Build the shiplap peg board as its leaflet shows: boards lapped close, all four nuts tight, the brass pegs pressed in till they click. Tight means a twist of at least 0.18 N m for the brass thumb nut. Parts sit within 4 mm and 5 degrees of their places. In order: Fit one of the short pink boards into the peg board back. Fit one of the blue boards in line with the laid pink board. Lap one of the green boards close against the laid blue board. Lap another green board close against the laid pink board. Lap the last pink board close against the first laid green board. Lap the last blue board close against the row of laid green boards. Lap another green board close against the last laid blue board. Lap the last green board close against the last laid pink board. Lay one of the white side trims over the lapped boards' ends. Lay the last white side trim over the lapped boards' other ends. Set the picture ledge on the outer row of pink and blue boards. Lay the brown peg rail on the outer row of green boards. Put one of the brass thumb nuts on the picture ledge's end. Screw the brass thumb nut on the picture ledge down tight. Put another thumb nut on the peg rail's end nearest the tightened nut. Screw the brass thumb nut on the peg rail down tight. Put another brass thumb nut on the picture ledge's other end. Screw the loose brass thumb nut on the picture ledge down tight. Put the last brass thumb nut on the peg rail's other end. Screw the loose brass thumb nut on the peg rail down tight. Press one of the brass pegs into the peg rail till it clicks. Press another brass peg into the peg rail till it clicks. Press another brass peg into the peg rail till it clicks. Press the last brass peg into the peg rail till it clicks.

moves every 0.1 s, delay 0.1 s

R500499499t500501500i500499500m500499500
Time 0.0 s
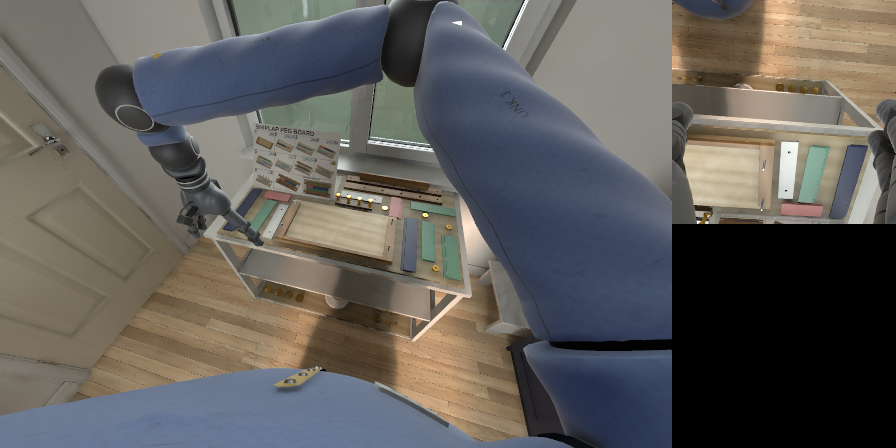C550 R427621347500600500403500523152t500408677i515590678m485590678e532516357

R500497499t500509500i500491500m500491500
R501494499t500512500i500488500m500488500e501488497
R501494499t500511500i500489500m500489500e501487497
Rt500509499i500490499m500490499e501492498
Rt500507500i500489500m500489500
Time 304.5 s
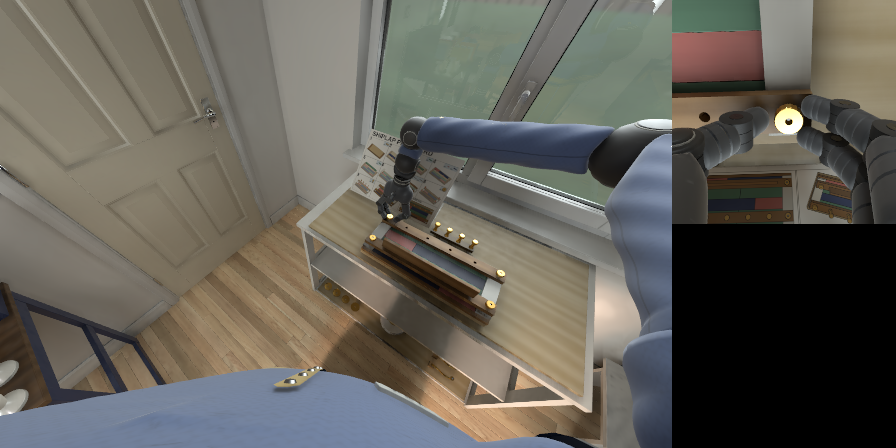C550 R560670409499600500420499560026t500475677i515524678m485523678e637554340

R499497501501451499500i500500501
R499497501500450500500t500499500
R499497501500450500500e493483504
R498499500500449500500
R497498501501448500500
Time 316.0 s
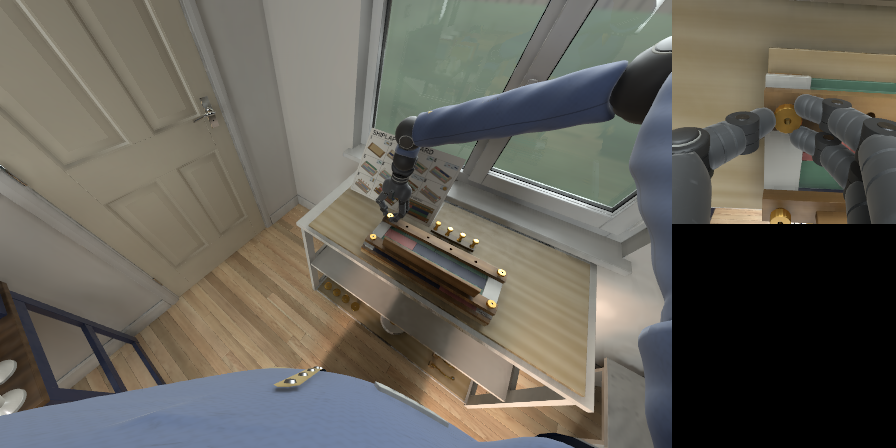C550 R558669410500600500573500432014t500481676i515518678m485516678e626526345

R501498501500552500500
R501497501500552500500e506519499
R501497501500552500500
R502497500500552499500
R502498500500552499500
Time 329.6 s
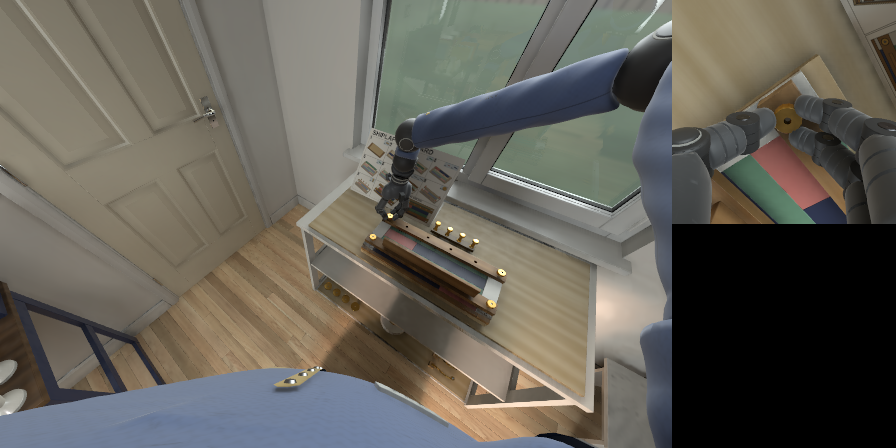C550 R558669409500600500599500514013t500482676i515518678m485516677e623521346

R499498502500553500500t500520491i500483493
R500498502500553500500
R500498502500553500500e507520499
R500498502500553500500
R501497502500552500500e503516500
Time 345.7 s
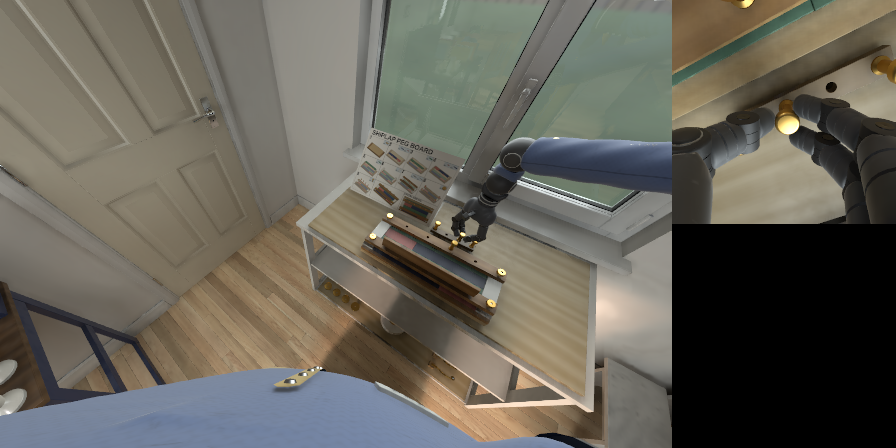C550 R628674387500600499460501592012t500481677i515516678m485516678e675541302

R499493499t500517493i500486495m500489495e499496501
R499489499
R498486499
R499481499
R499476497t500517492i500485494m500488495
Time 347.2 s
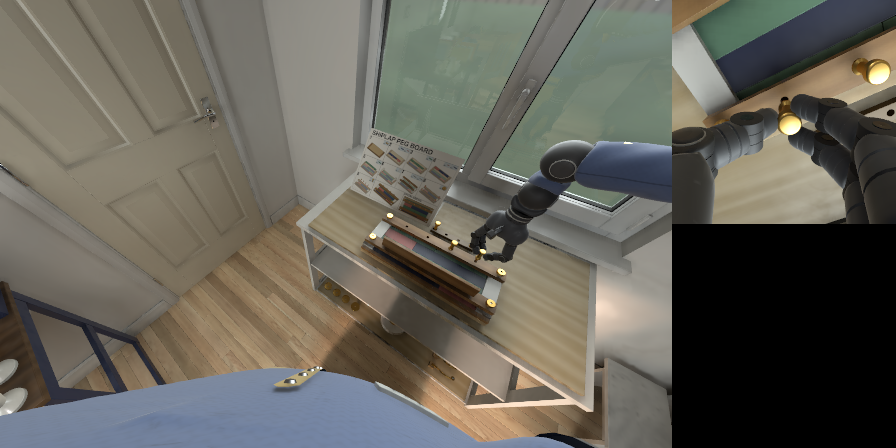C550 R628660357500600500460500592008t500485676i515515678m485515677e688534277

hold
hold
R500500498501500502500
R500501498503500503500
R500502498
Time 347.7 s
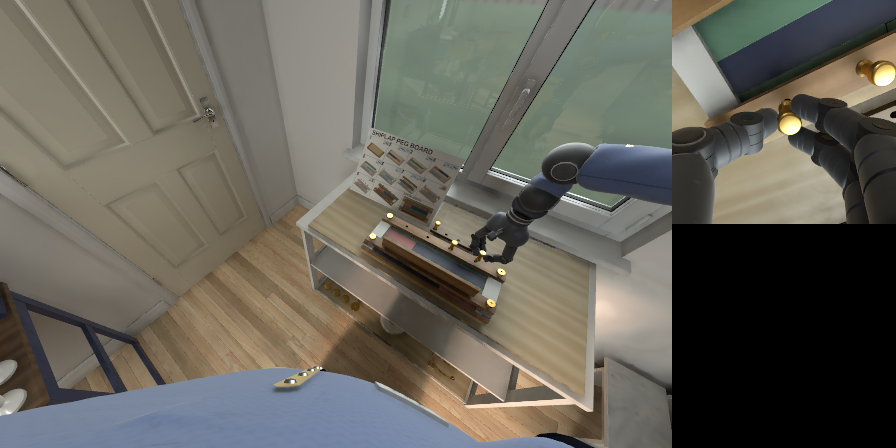C550 R629660356498600500460499592008t500485676i515515678m485515677e689535276

R499502499501500501500
R498503500
R499502500
R499501499
hold
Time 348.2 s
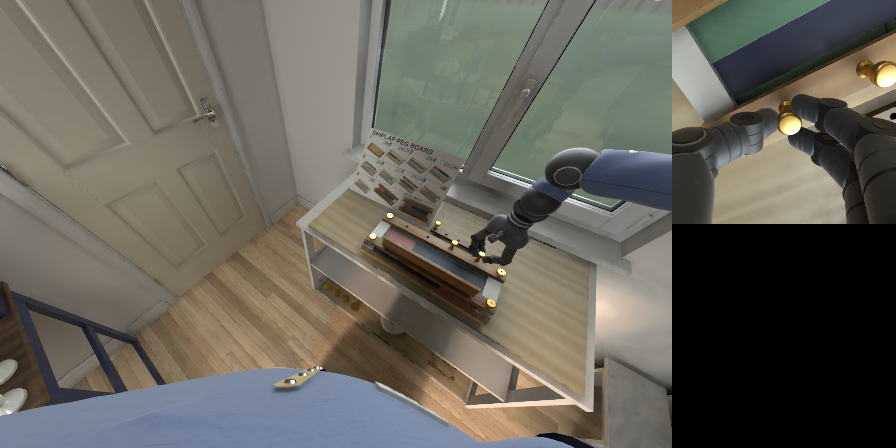C550 R629662356497600502460497592008t500485676i515515678m485515677e690537273

hold
hold
R499502499
R499506499
R499508499
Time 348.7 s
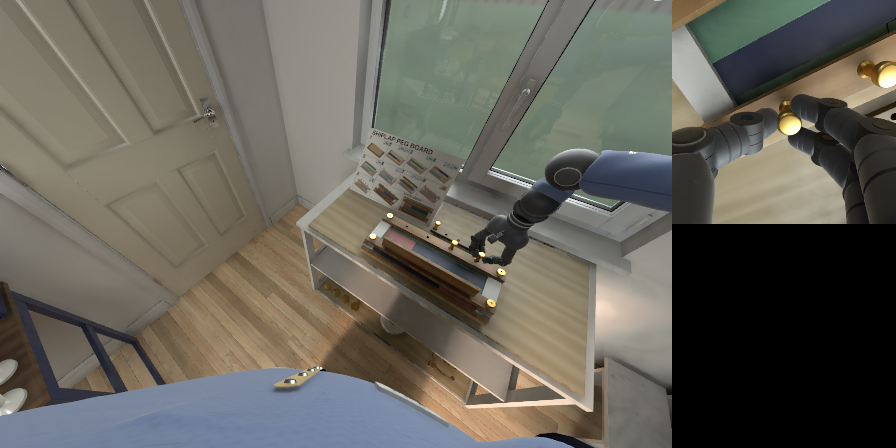C550 R629663356497600502460497592008t500485676i515515678m485515677e690537273

R499507499
R499508499
R499508499
R499506499
hold
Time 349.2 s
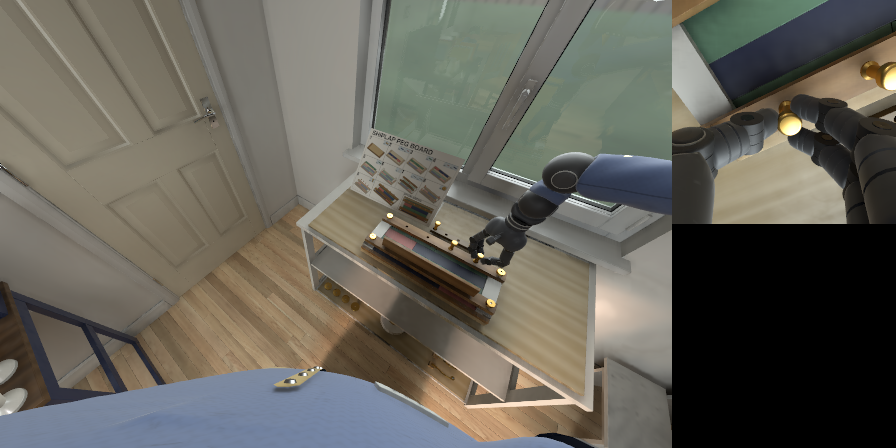C550 R629665356497600502460497592007t500485676i515515678m485515677e690538274

R499503499
R499500499
R499499499
R499497498
hold
hold
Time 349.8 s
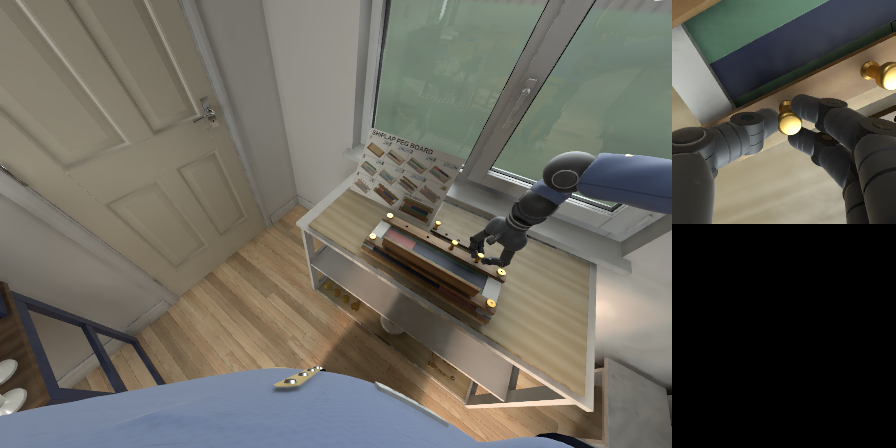C550 R629664356497600502460497592007t500485676i515515678m485515677e690538273

R499499499t500516493i500486495m500489496
Rt500505498i500495499m500496499
Rt500499500i500501500m500501500
R499497499t500498500i500502500m500502500
R499493499t500497500i500503500m500503500e501496498
R499487501t500496500i500504500m500504500e500493499
R502484507t500494500i500505499m500505500e499493501
R505486516i500505499e496495508
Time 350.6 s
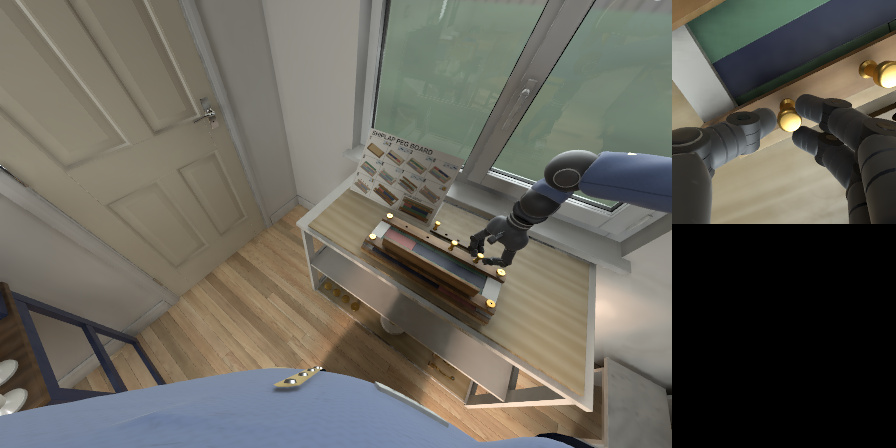C550 R628662356497600502461497592016t500481676i515519679m485519678e690537273

R512492532499500498500i500503499m500502500e491496522
R517498545i500501500e485497534
R518508548498500498500e483502538
R515517540499500498500e484508534
R509522523e489511523
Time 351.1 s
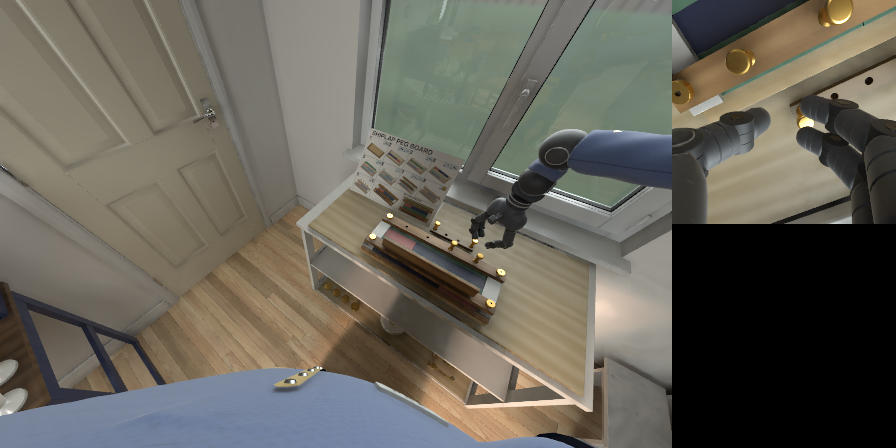C550 R635660373498600500460500592024t500477676i515523678m485523678e684534285

R503520507
R500512498
hold
hold
hold
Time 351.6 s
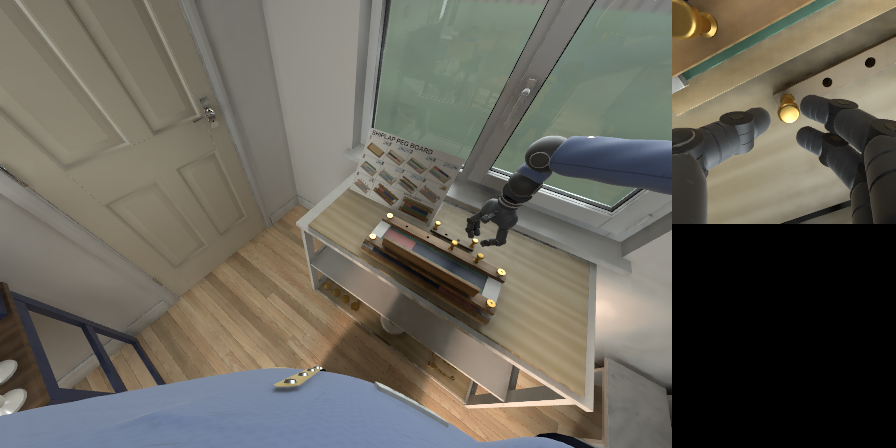C550 R638669379500600500460500592024t500477676i515523678m485523678e682537291

hold
R499499499
R499499499
hold
R499499500
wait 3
R499499499
R499500499
R499505499
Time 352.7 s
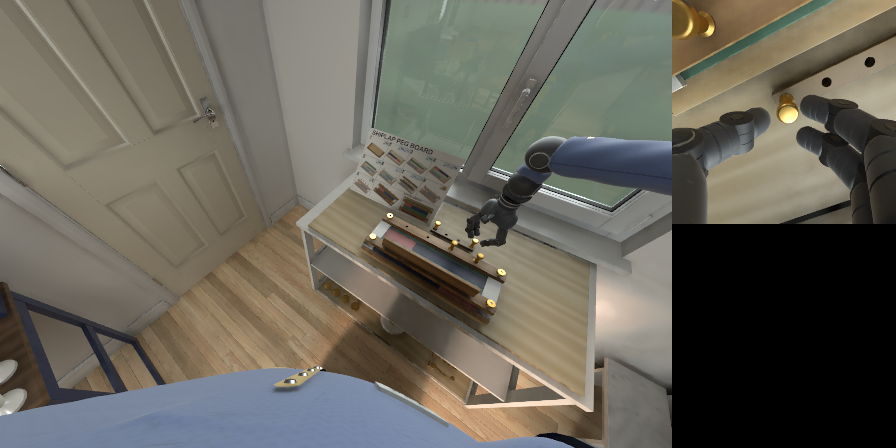C550 R638669379500600500460500592024t500477676i515523678m485523678e682538291

R499510499
R499511499
R499508499t500503500i500496500m500496500
R498504500t500504500i500495500
Ri500495500m500496500
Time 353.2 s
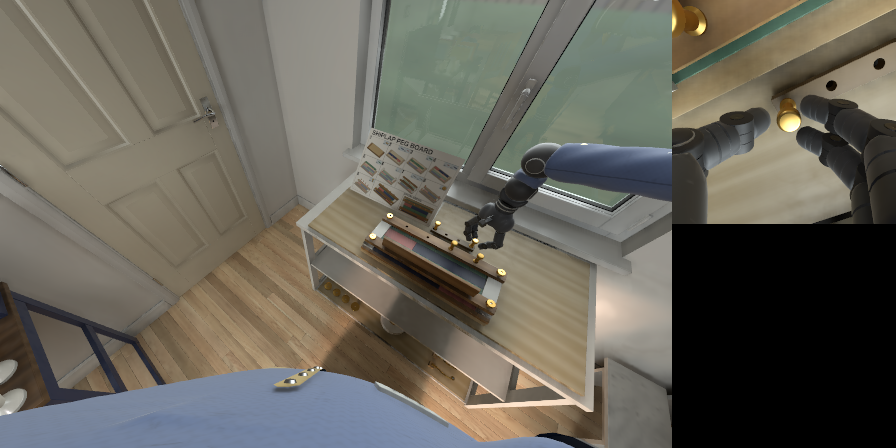C550 R638674379500600500460500592023t500477676i515523678m485522678e681540292

R499499499t500504500i500495500m500496500
Rt500504500i500495500m500496500
Ri500495500m500496500
Rt500499500i500500499m500495500
Rt500504498i500496498m500497499
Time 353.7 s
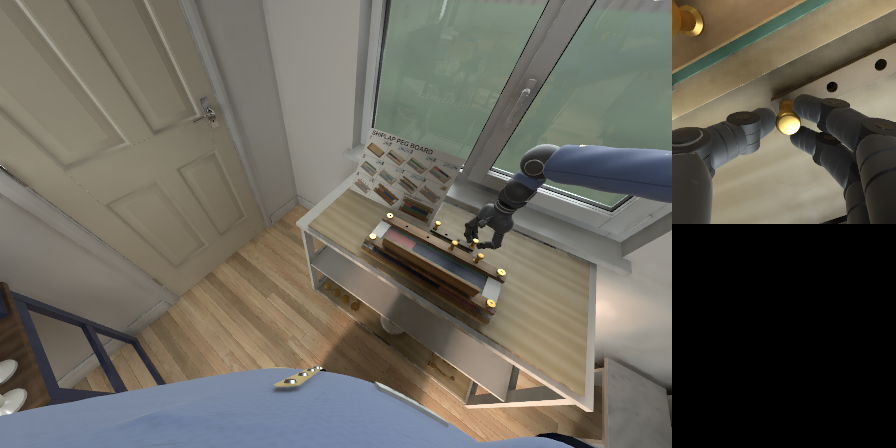C550 R638674379500600500460500592012t500482677i515517679m485517678e681541292

Rt500513495i500490496m500492497
R499496499t500517493i500488495m500491495
R499493499t500515494i500488496m500490496
R499489500m500489496
R498485500
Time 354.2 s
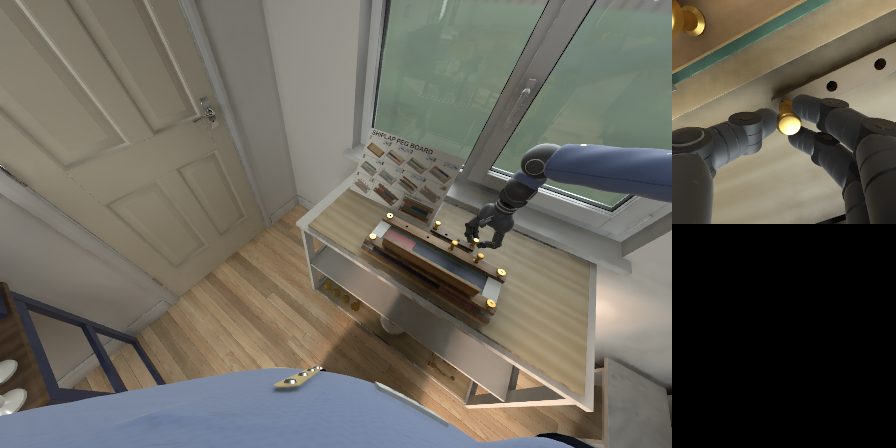C550 R638673379500600500460500592009t500484676i515516678m485515677e682540291

R498480500
R495475499t500516493i500486495m500488495e498489501
R484470500t500518492i500484494m500486494
R470468503t500520491i500483493m500485493
R455478504
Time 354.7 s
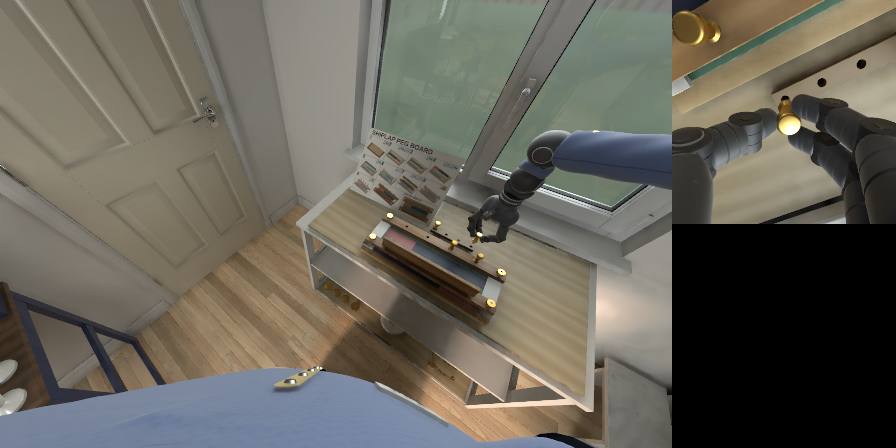C550 R635663380500600500460500592009t500484676i515515678m485515678e681535291

R445489505e482495529
R440497505e478497534
R440497505499500500500e477501535
R444498504e478503532
R451499504e478503529
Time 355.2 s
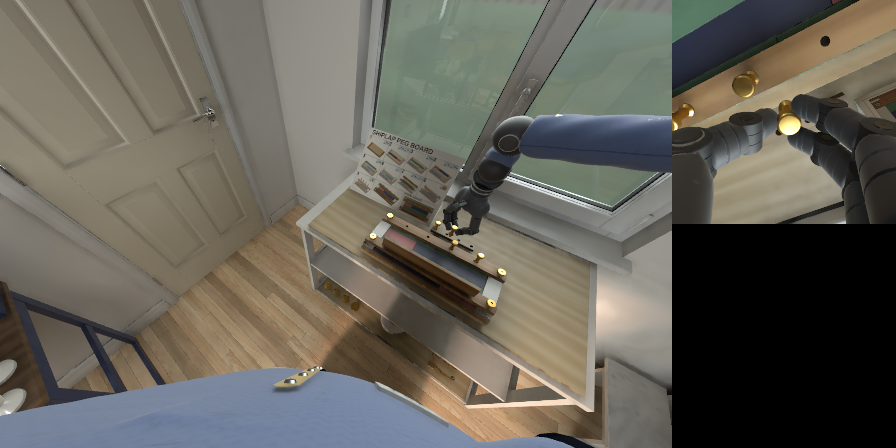C550 R609657382500600500461500592008t500484676i515515678m485514677e672532305

R465504502e485506520
R479507501e490507513
R491505500
hold
hold
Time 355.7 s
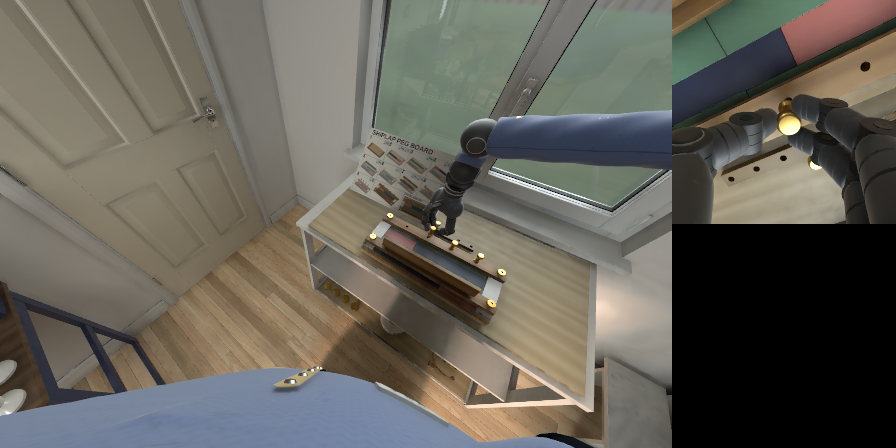C550 R593660383501600499461501592008t500484676i515515678m485514677e665533315

hold
hold
hold
R499500499501500501500
R499502499502500502500
R499502498502500502500
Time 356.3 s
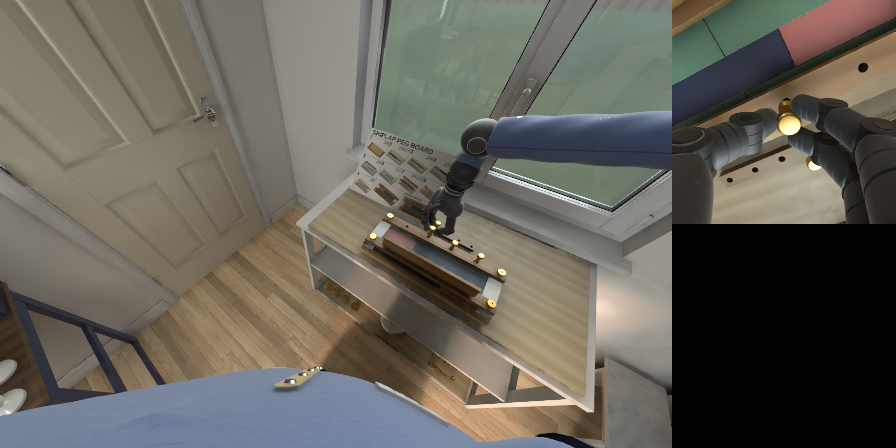C550 R593660383500600500460500592008t500484676i515515678m485514677e665533314

R499502498
R499503499
R499503500
hold
R499500499
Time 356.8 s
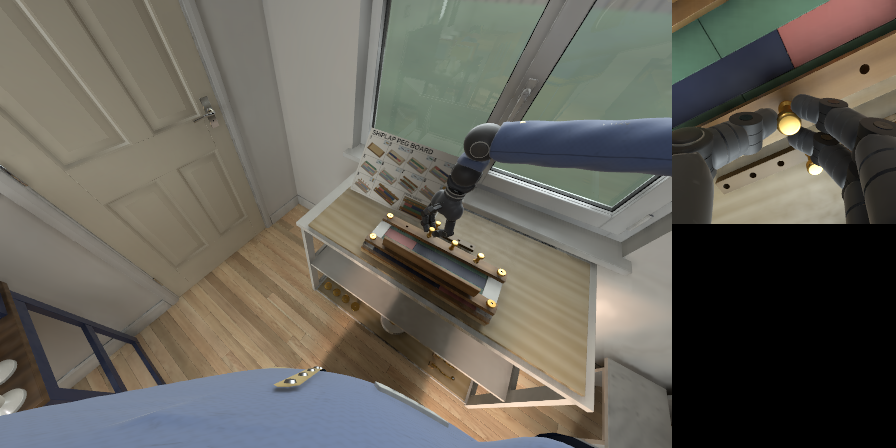C550 R593662383498600502460498592008t500484676i515515678m485514677e667535313

hold
hold
R499503499
R499506499
R499508499
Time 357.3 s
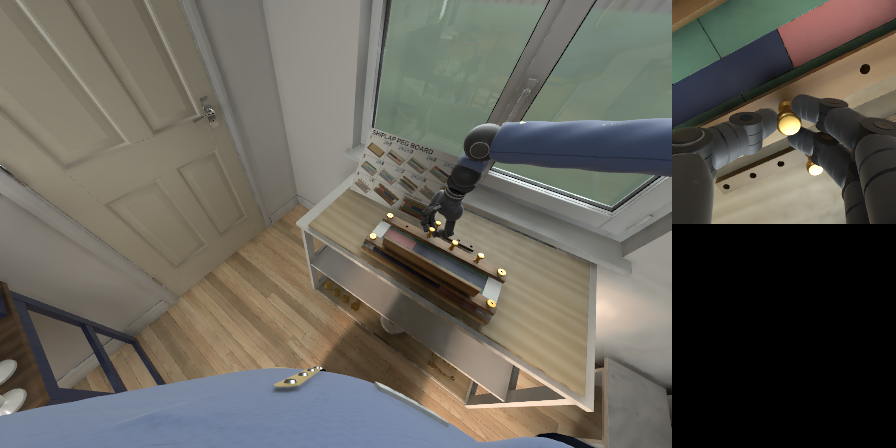C550 R593662383498600502460498592008t500484676i515515678m485514677e667536313

R499508500
R499508499
R499508499
hold
hold
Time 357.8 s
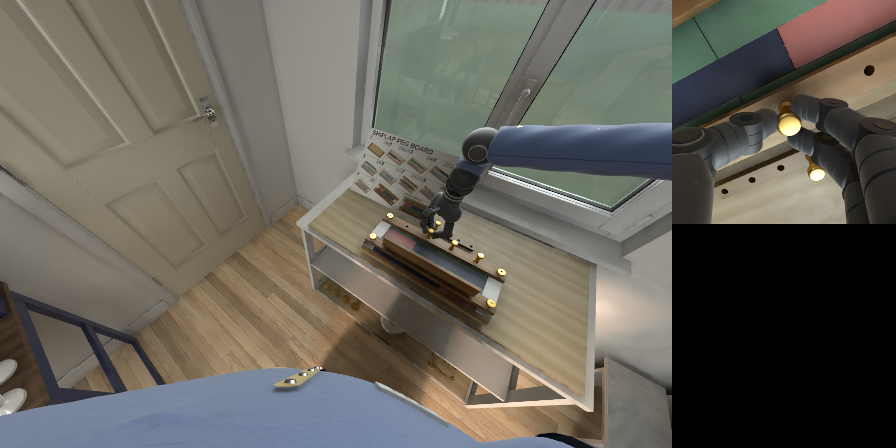C550 R593665384498600502461497592008t500484675i515515678m485514677e667537314

R499503499
R499501499
R499499499
R499498499
R499497499
hold
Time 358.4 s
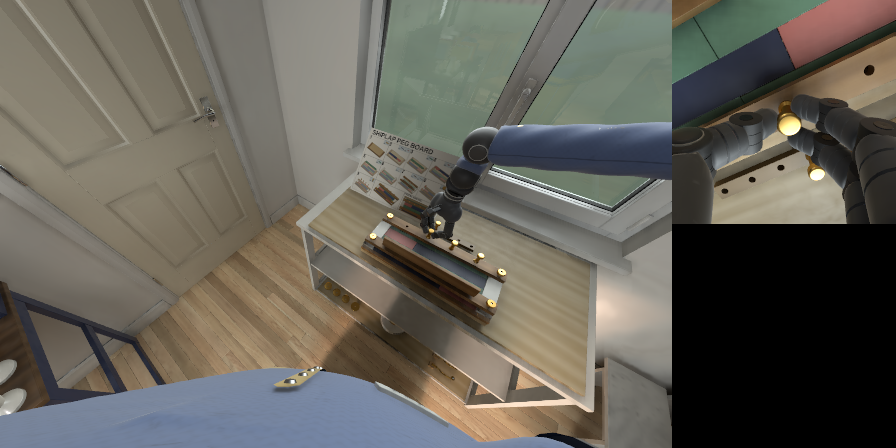C550 R593664383498600501461498592008t500484675i515515678m485515677e667537313

hold
R499499499t500510496i500491497m500492497
Rt500500499i500499500m500499500
Rt500498500i500501500m500501500
R499497499t500497500i500503500m500503500
R499493499t500497500i500504500m500504500
R499487500t500496500i500505500m500505500
R502485504500495500500t500496500i500505499m500505500
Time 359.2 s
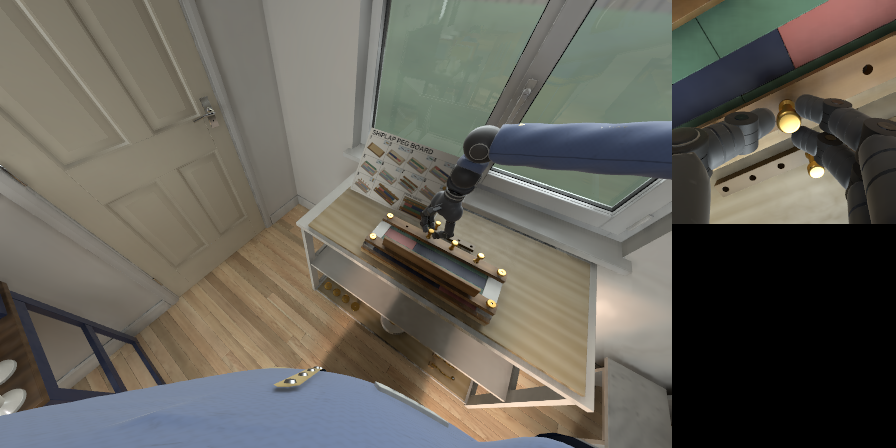C550 R593663383498600502461498592016t500480676i515519678m485518678e667537313

R507487509500488499500t500497501i500503500e497490502
R514492517499479499500e495491505
R519496524499472499500e493491507
R522499527500469499500t500499500e491493509
R522500526500468498500e490493510
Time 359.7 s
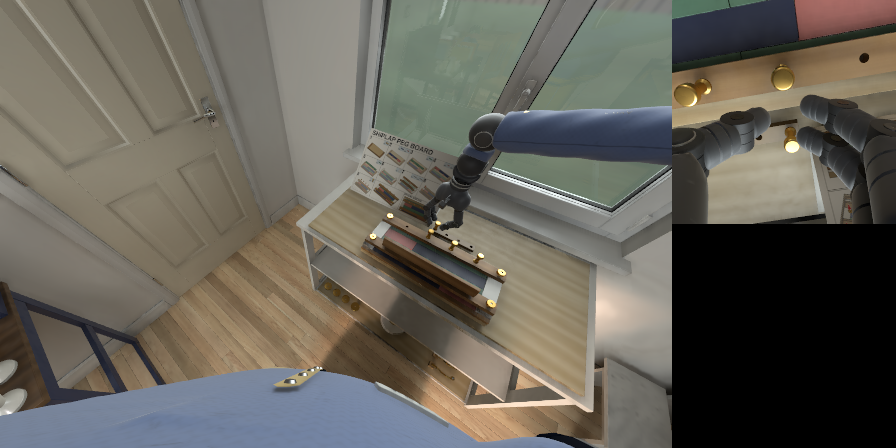C550 R600659392498600500432499574024t500477677i515523678m485523678e665532314

R520506524500470498500e489498512
R518515521501473498500e490505512
R511521514501483499500e493511510
R504521506501493499500e496514507
R500514500501498499500e498511504
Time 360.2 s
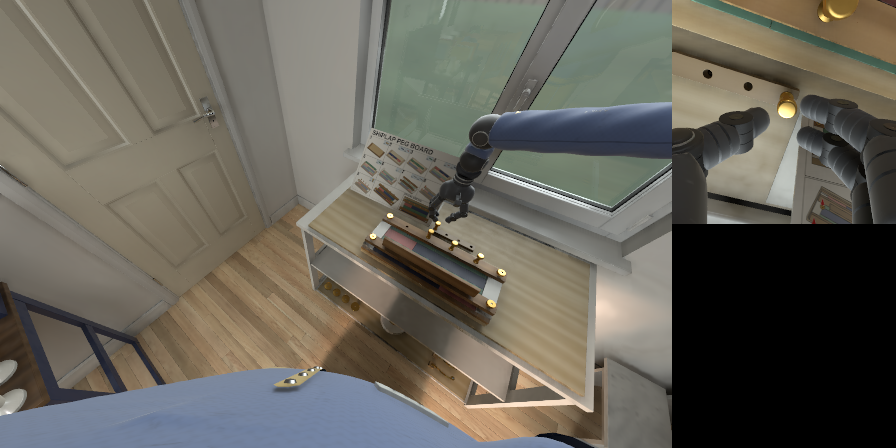C550 R609666402500600499408500538025t500476676i515523678m485523678e660531319

hold
hold
hold
hold
hold
R499500500
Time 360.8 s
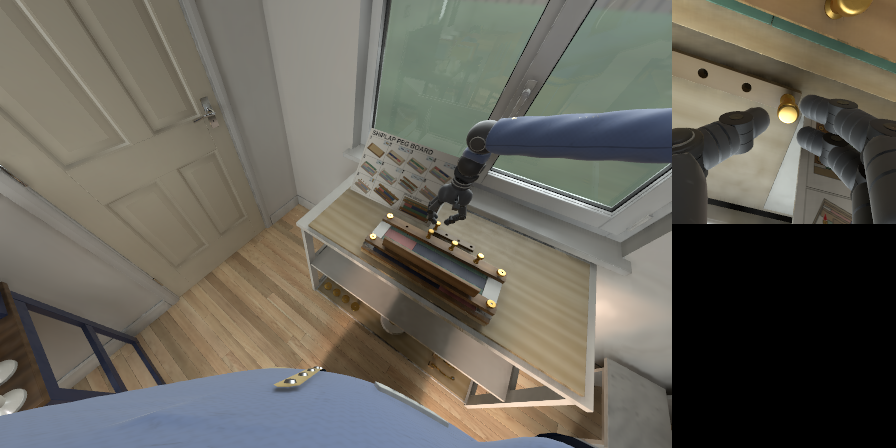C550 R609669402500600500407500537025t500476676i515523678m485523678e660533320

R499501500
R499506500
R499510499
R499511499
R499508499t500504500i500495500m500497500
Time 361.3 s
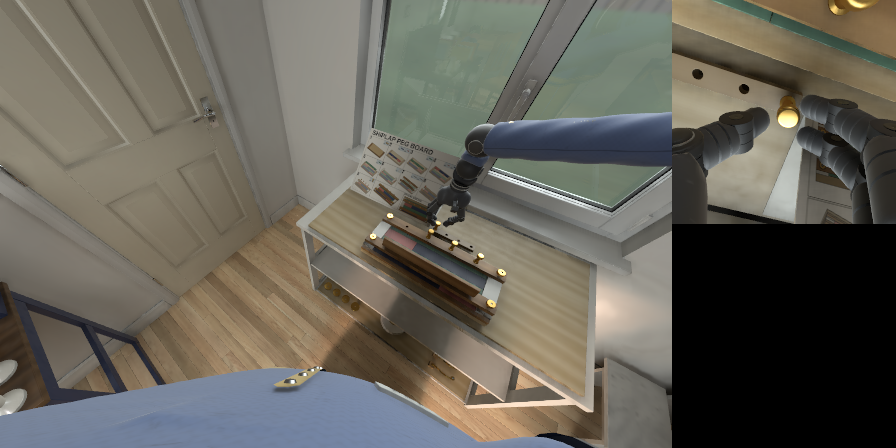C550 R609672402500600500407500537025t500476676i515523678m485523678e660535321

R498504499t500505500m500496500
R498501499i500494499
Rt500505500i500494499m500496500
Rt500505500i500495500m500496500
Rt500499500i500501500m500496500
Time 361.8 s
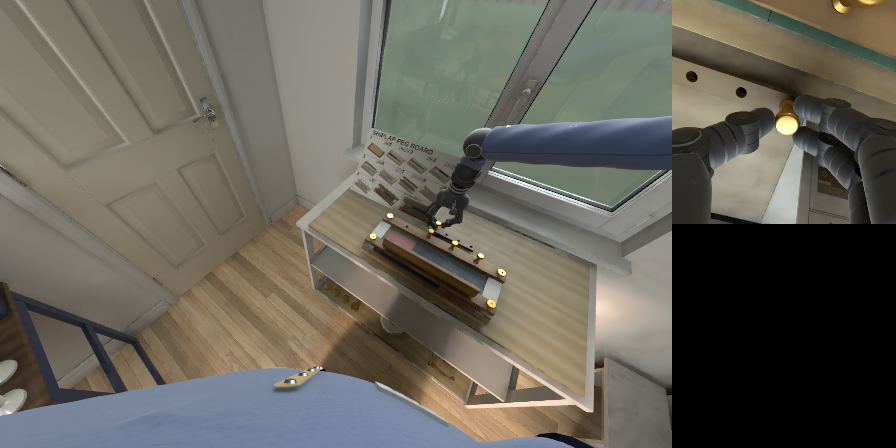C550 R609674402500600500407500537014t500481677i515517678m485518678e659537321

Rt500499500i500501500m500496501
Rm500496500
Rt500509497i500493498m500496498
R499496499t500514495i500489496m500493496
R499493499t500512496i500491497m500495497
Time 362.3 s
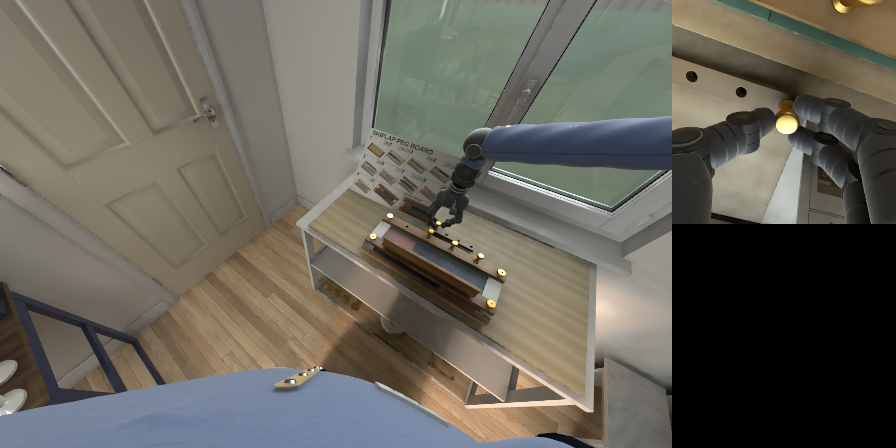C550 R609674402500600500407500537011t500483676i515517678m485514678e659537321

R499489500t500511495i500489496m500493497
R499486499t500513495i500487496m500492497
R498480499t500514494i500486495m500491496e499489499
R495475499t500516493i500485494m500489496
R484469498t500518492i500483493m500488495
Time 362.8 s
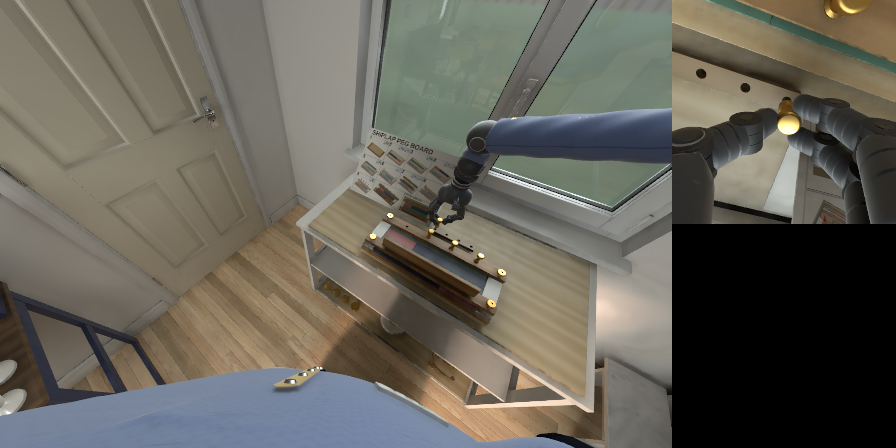C550 R609667402500600500407500537009t500484676i515517678m485514677e660533320

R470468495t500520490i500481492m500486494
R455477493t500520491
R445489492t500519491e479496520
R444498491499500500500e476500523
R450499493e479503520
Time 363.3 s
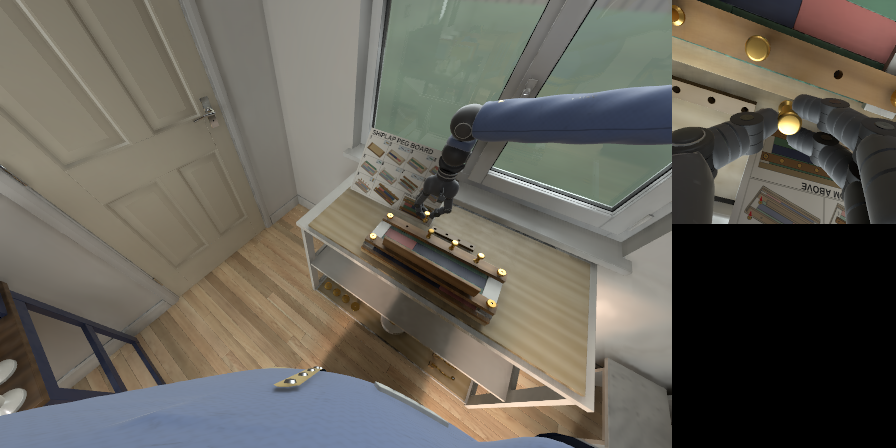C550 R589657400501600500407501537008t500485676i515516678m485514677e655527324

R464504494e486507514
R479507496
R490505497
hold
hold
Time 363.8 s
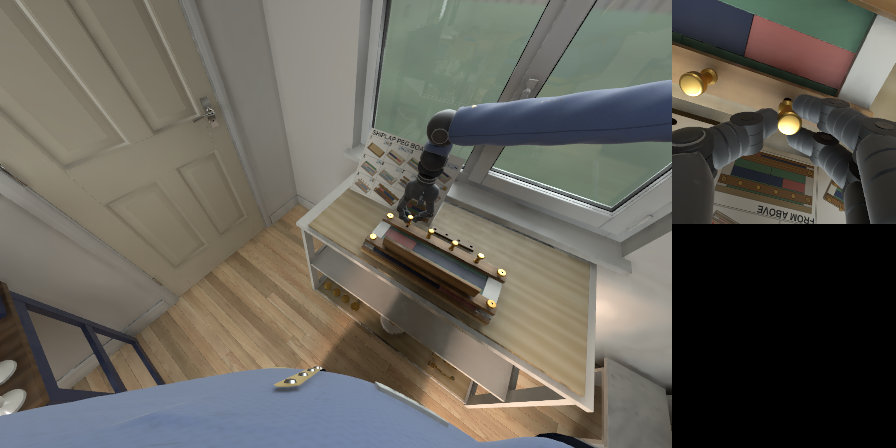C550 R576660398501600500407501537008t500485676i515516678m485514677e648529331

R500500500498500504500
R501502500497500507500
R502504501498500505500m500487495
R500503500499500502500
R498502499
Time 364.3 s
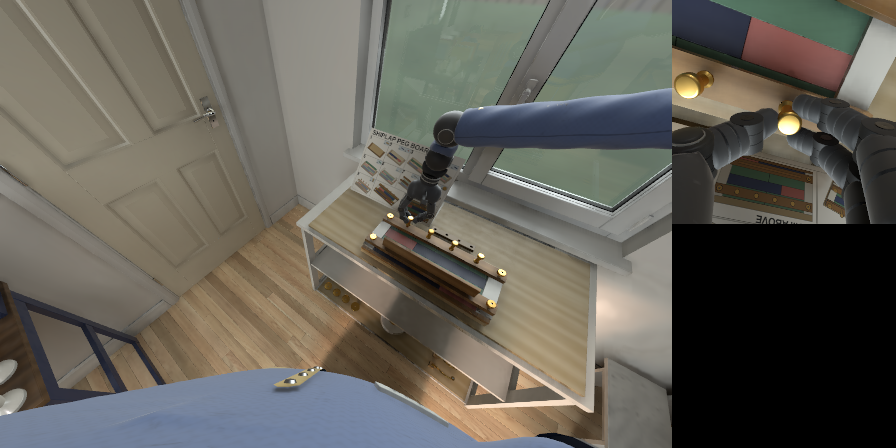C550 R576661398494600497407496537008t500485676i515516678m485514677e650531329

R498501499
R499501499
hold
R499500499
hold
hold
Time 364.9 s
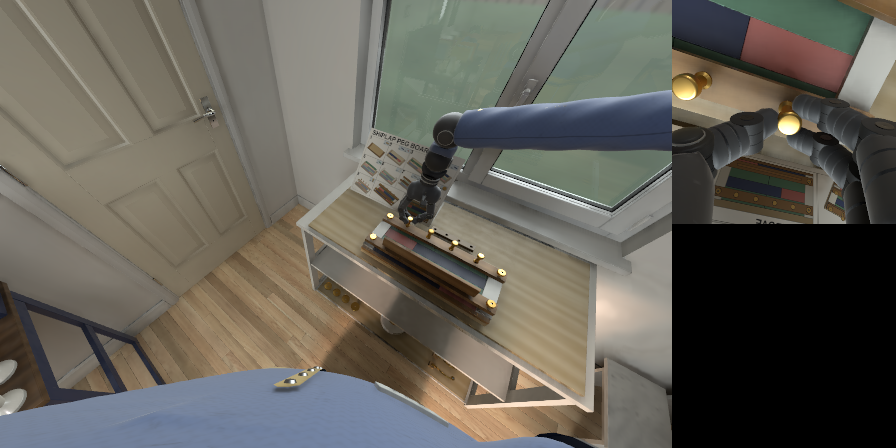C550 R576662398494600496407496537008t500485676i515516678m485514677e650532329

R499503499i500480491m500488495
R499506499
R499508499
R499508499
R499509499
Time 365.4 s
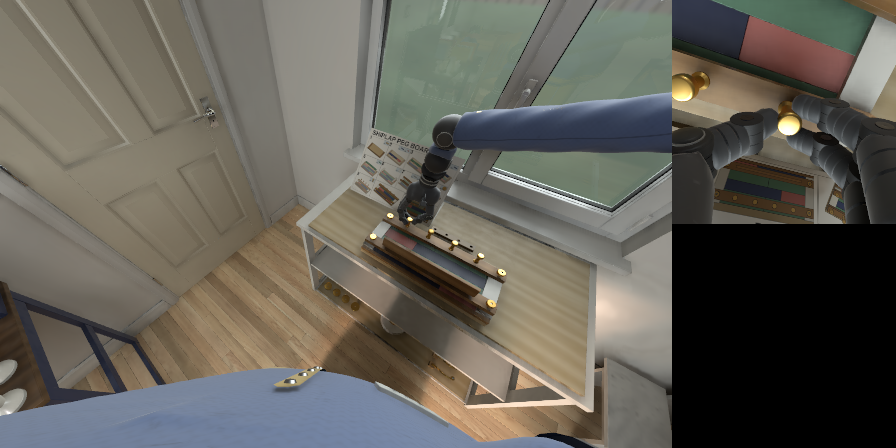C550 R576664398494600496407496537007t500485675i515516678m485514677e650533330

R499509499
R499506499
Rt500519491i500483493m500487495
R499503499
R499500499
R499499499
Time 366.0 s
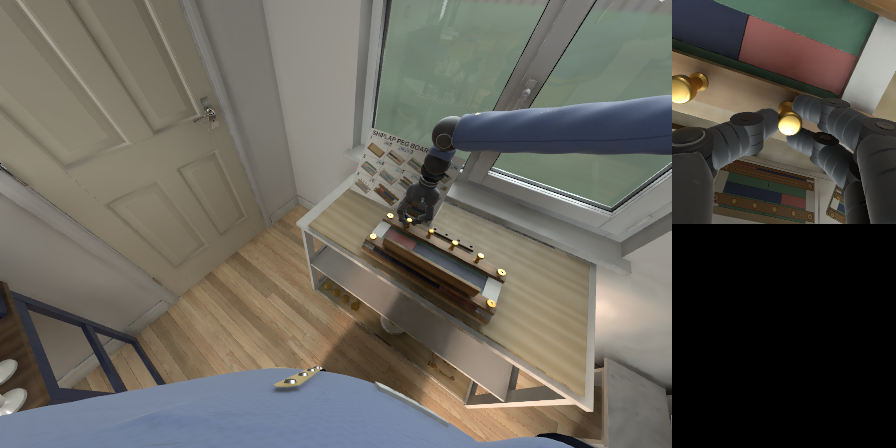C550 R576665398494600496407496537007t500485675i515516678m485513677e650534330

R499497499
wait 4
R499499499t500510496i500491497m500493497
Rt500499500i500499500m500499500
Rt500498500i500501500m500501500
R499497499t500498500i500503500m500503500
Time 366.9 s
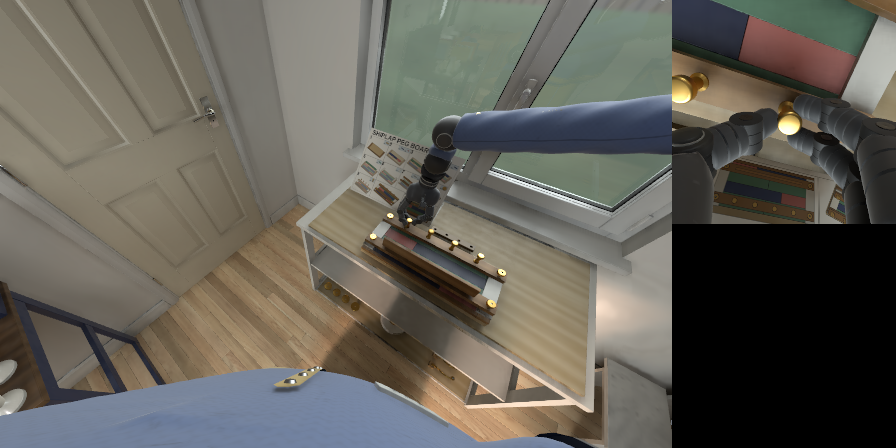C550 R576664398494600496407496537010t500484676i515518678m485514677e650534329

R499492499t500497500i500504500m500504500e499495500
R499486499t500497500m500504500
R499480499i500503500m500503500
R500475497t500496500i500503499m500504500
R502466492501500499500t500488501i500511500m500512501
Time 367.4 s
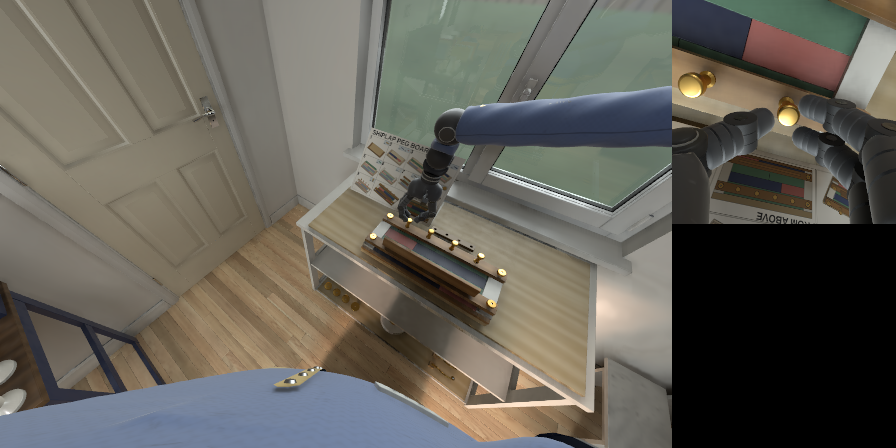C550 R576658398494600496407496537018t500480676i515522678m485519677e650530329

R505459486502500497500t500487501m500513501e508474487
R508456481502500496500
R508459480501500497500t500495500
R507469483500500497500
R504478488500500498500t500499500m500501500
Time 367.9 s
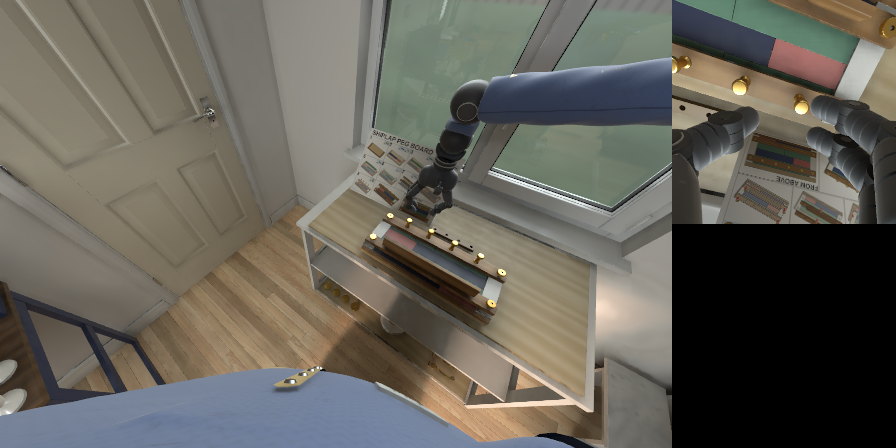C550 R580638390498600500407498537043t500467677i515532678m485532678e656518321

R501489494
R499496498
hold
hold
hold
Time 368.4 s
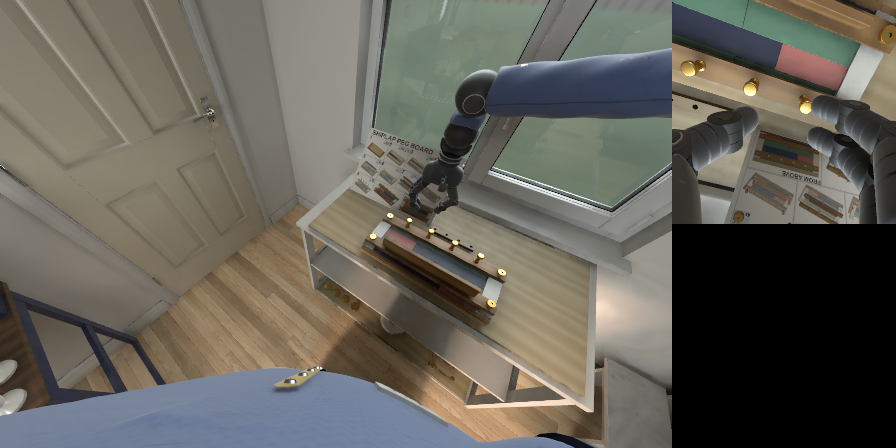C550 R581635388499600500407499537044t500466677i515532678m485533678e657515318

hold
hold
hold
hold
hold
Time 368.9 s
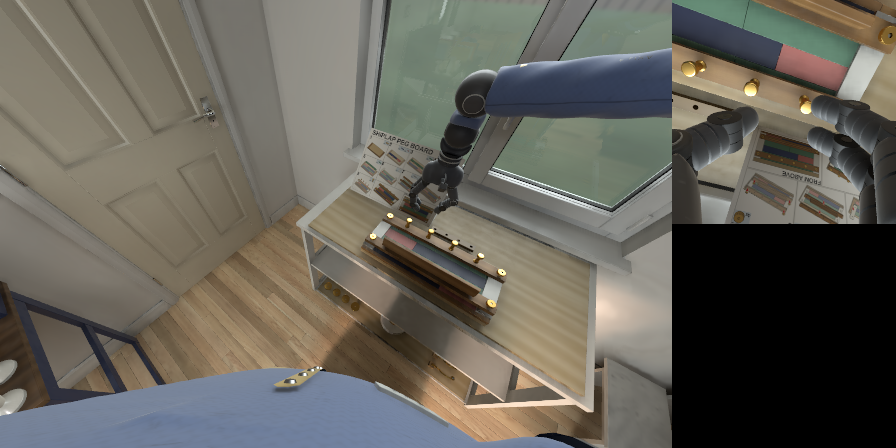C550 R581635388499600500407500537044t500466677i515532678m485533678e657515319

hold
hold
hold
hold
hold
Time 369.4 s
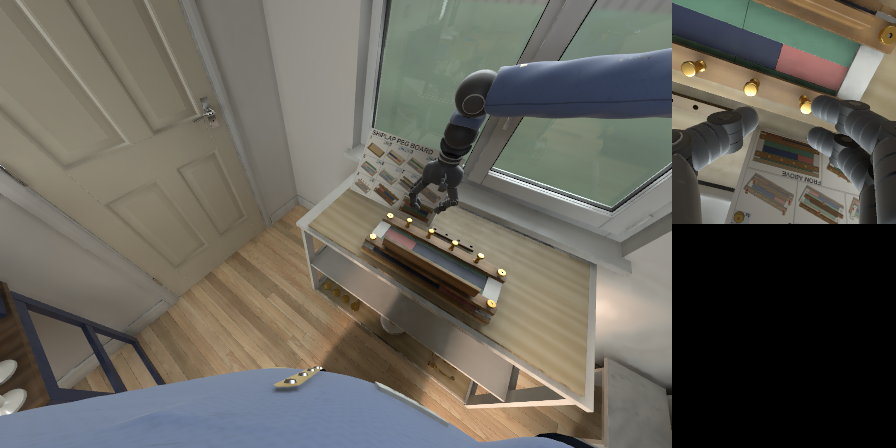C550 R581635388499600500407500537044t500466677i515532678m485533678e657515319

done
